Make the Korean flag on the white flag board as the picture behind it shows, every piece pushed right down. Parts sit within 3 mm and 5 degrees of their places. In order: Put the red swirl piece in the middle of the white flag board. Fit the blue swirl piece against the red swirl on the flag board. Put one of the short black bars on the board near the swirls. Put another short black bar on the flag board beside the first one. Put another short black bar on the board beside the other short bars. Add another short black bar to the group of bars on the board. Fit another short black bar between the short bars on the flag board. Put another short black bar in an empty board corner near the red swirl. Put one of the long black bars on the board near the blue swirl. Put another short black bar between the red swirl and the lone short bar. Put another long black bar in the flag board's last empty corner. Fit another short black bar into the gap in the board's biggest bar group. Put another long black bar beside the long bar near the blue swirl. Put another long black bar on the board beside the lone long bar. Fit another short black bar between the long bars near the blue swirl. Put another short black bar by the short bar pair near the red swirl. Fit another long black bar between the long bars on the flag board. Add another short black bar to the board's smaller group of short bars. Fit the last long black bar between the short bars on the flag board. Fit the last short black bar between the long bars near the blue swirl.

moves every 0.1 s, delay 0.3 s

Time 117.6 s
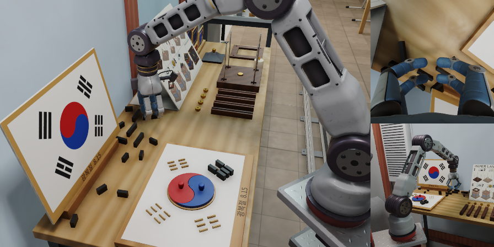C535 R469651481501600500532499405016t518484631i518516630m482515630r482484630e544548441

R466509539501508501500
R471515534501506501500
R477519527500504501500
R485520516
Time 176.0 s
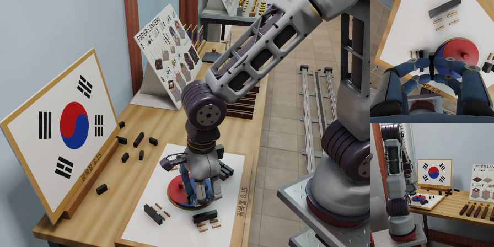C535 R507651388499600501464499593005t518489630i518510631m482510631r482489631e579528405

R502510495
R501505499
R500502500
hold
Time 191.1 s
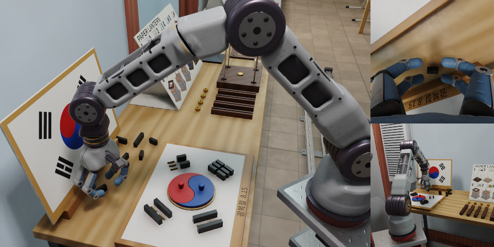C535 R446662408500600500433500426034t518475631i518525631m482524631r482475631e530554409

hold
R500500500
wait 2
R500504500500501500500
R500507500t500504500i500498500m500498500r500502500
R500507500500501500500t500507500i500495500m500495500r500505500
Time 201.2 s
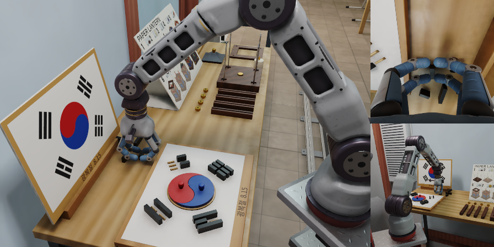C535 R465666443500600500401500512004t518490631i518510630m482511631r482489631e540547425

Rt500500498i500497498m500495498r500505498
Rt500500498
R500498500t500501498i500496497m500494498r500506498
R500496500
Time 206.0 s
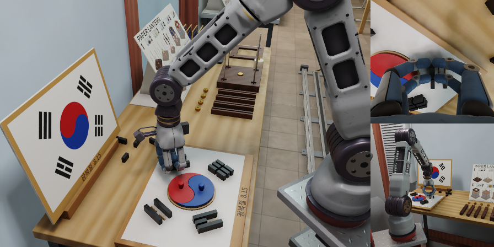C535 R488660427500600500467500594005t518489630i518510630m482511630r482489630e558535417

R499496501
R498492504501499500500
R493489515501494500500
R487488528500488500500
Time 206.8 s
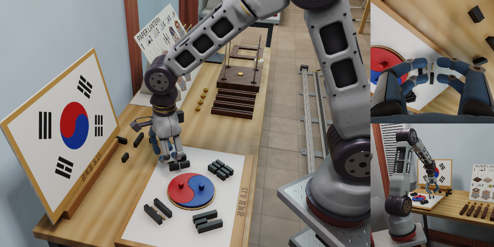C535 R484656435500600500455500589016t518484631i518516631m482516630r482484630e558535419

R476502550501470500500
R477505548501471500500
R479509542500475500500
R483512535500480500500
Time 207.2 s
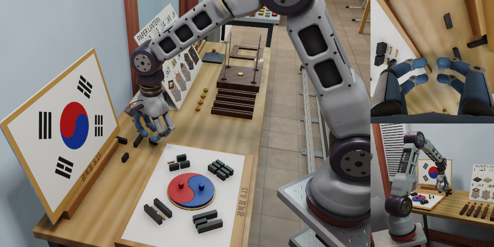C535 R474655456500600499422500562016t518484631i518516631m482516630r482484630e551541428

R489515523501488501500
R494515512501495501500
R498510504
R499506501
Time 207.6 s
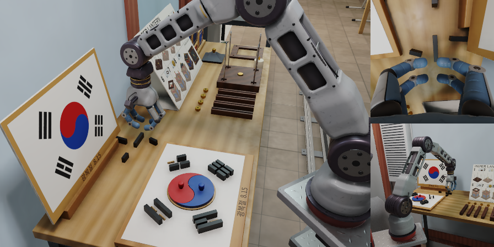C535 R466659473501600499405501532016t518484631i518516631m482516630r482484630e541549438

R500502500500500500500
hold
hold
hold
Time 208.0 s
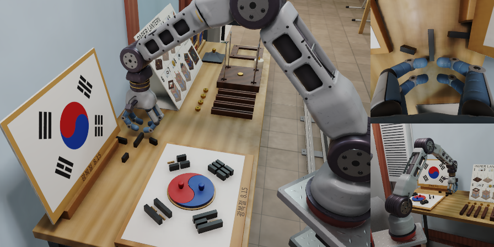C535 R465663475500600500405500530016t518484631i518516631m482516630r482484630e539552440

hold
R500503500
R501506500t500503500i500498500m500498500r500502500
R501507500t500506500i500495500m500495500r500505500
R500505500
Rt500504500i500495500m500495500r500505500
Rt500503500i500495500m500495500r500505500
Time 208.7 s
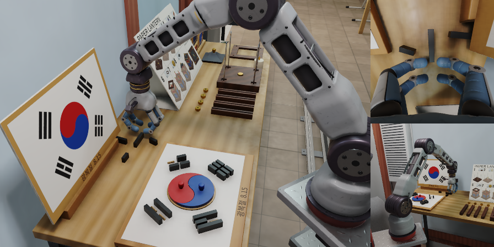C535 R465664475500600500405500530015t518485631i518516631m482516630r482484630e538552441

Rt500503500i500495500m500495500r500505500
Rt500499500i500500499m500495500r500505500
Ri500500499m500495500r500505500
Rt500502498i500495497m500498498r500502498
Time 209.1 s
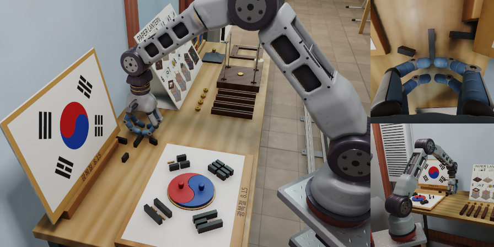C535 R465665475500600500405500530005t518490631i518511631m482511631r482490631e538553441

Rt500505498i500493497m500496497r500504497
hold
R500497500i500493497
R500492498t500504497
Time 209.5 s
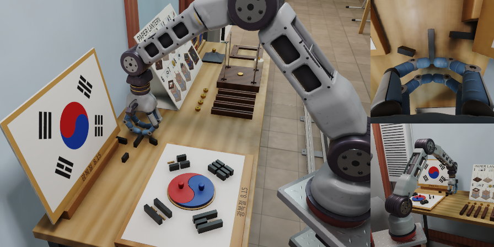C535 R465665475500600500405500530005t518490631i518510631m482507631r482494631e538553441

R501482492500497500500
R502474483500493500500
R504474469500488500500
R505480457500482500500
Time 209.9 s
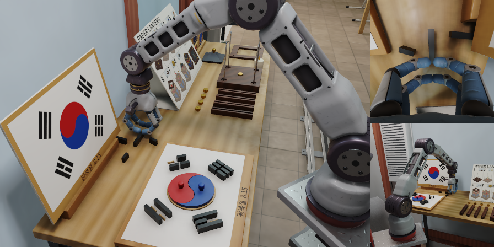C535 R465664475500600500405500530004t518490632i518510631m482507630r482494630e538552440

R507488450500479500500
R507493449500479500500
R507497448500479500500
R507499448499479499500
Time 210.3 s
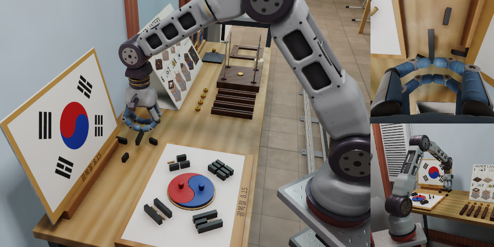C535 R466654463500600500401500513004t518490631i518510631m482507630r482494630e544546433

R507500448499479499500
R506500448499479500500
R506500448500478500500
R507501448500479500500
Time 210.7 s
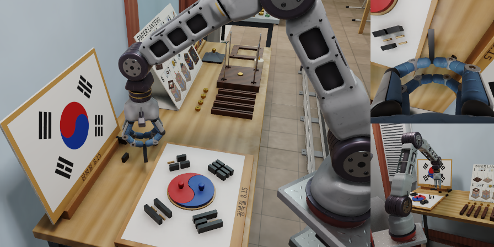C535 R469652440500600500402500482004t518490631i518510631m482507630r482494630e549541422

R507501448499480500500
R506501450499481500500
R505503455499486500500
R505505462500491500500
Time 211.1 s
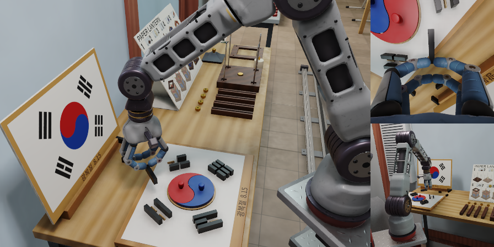C535 R472652418500600501412500452004t518490631i518510631m482507630r482494630e552538413

R503510477
R501513490
R500511498
R500505500499500500500
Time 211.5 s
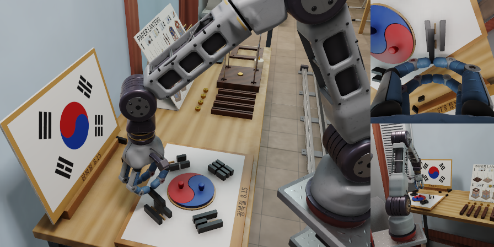C535 R474653398500600501425500434004t518490631i518510631m482507630r482494630e553538406

R500502500
hold
hold
hold
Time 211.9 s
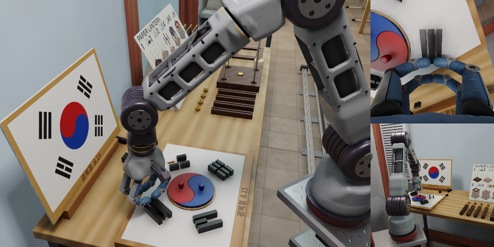C535 R475658396500600500425500433004t518490631i518510631m482507630r482494630e551539404

Ri500492496
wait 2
R500501501
R501503501
R501505500
R500506500
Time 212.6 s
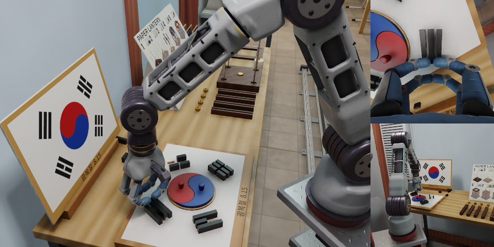C535 R475658396500600500425500433004t518490631i518510631m482507630r482494630e551539404

R500505500
R500504500
R500503500
R500500500
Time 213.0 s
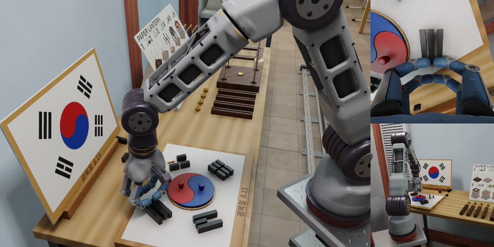C535 R475659396500600500425500433004t518490631i518510631m482507630r482494630e550539404

hold
hold
hold
hold
hold
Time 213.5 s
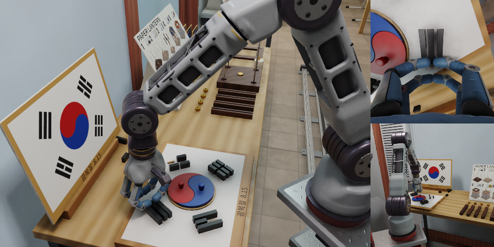C535 R475660396500600500425500433004t518489631i518510631m482507630r482494630e550540404

Rt500504498i500493496
Rt500502499i500496498m500498499r500502499
R500499500t500499500i500499500m500500501r500500501
Ri500501500m500501500r500499500
R500500500t500499500
Rt500498500i500503500m500502499r500498499
Rt500496500i500505500m500506500r500493500
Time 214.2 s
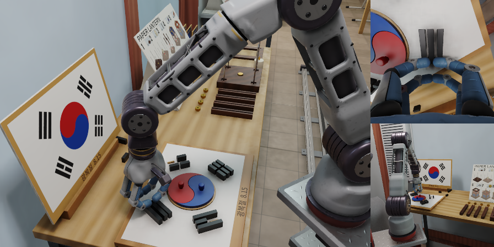C535 R475660396500600500425500433005t518489632i518509631m482507631r482493631e550540404

Rt500495499i500506499m500508500r500492500
Rt500497499
R500496500
R501493501i500501500
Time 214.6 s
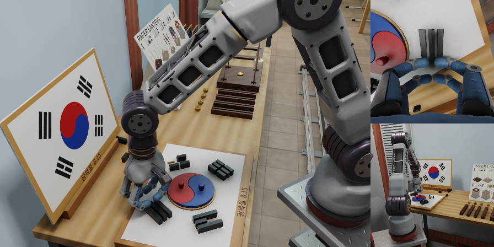C535 R475660396500600500425500433011t518486631i518513631m482511630r482490630e550540404

R504495504
R507500507r500499500
R506503506
R504505503
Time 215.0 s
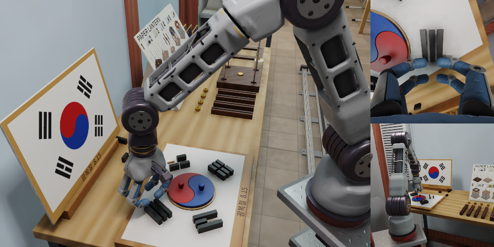C535 R475658396500600500425500433017t518484630i518516630m482516630r482485630e551539404

R502505501
R500504500
hold
hold
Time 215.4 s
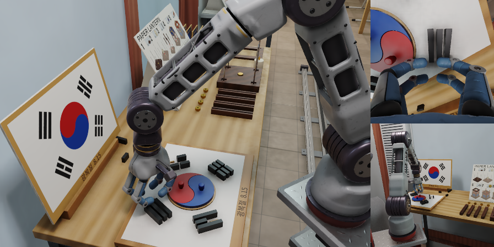C535 R477660398500600500425500433017t518484630i518516630m482516630r482484630e552538405

R500497500
R500493503
R498488514
R497486526500499500500
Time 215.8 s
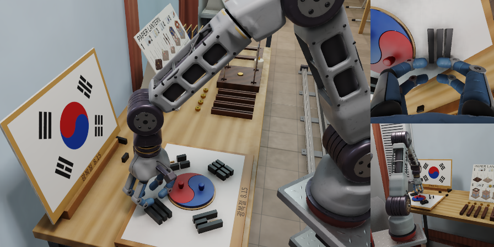C535 R477660398500600500425500433016t518484630i518516630m482516630r482484630e551539405

R496488538500497499500
R495493545500496499500
R494497549500496500500
R494498549501495500500
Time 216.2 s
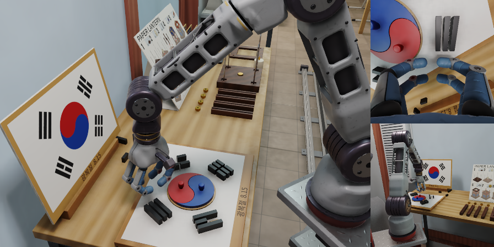C535 R476655406500600500426500433017t518484630i518516630m482516630r482484630e553537408

R494499549501495500500
R494500549500495500500
R495501550500496500500
R494502549501496500500
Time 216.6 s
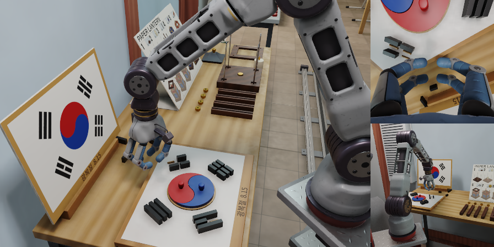C535 R474654427500600500431500428017t518484630i518516630m482516630r482484630e552538416

R494503548501495500500
R495506546501495500500
R496510541500497500500
R496513533500498500500
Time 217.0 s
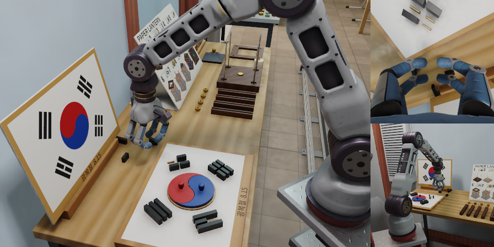C535 R472654448500600500436500423017t518484630i518516630m482516630r482484630e549541425

R497515521
R498515511501499501500
R499510504
R500505501
